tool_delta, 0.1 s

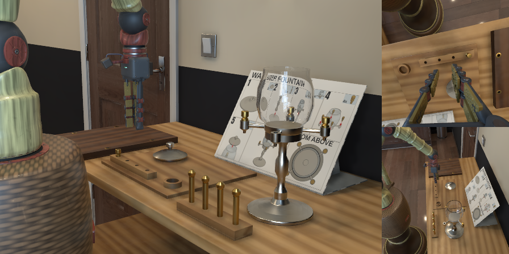R -151 297 1348, 0 100 -1, -47 1 88, 32. Camera 446, 0 23 97, 100 0 0

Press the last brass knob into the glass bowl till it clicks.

R516551523498499489500
